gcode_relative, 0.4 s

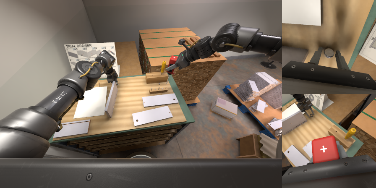R 642 -187 1142, 37 54 -76, 88 -46 10, 42. L 714 224 910, 7 -13 -99, 100 -3 8, 44. Base. Head 0 52. Camera 126 0 1514, 61 0 -79, 0 -100 0

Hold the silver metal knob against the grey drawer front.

T1 G91 G1 X0.0 Y0.0 Z0.0 A0.0 B0.0 C0.0 S31.8
T2 G91 G1 X0.3 Y-0.1 Z-0.4 A0.0 B0.0 C0.0 S4.3
